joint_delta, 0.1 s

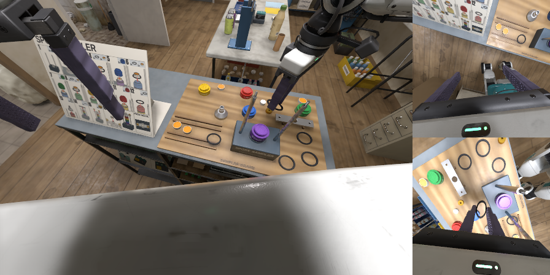R joints 118 55 -114 110 -75 84 15, 429 -262 159, 0 0 -100, -59 81 0, 31. L joints 150 49 -114 123 -46 92 -110, 301 197 307, 0 0 -100, 7 -100 0, 128. Torso joints 375. Base. Head -6 60. Camera 136 -7 487, 49 -5 -87, -10 -99 0

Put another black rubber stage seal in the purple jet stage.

R519485541540535536406498 B500500500
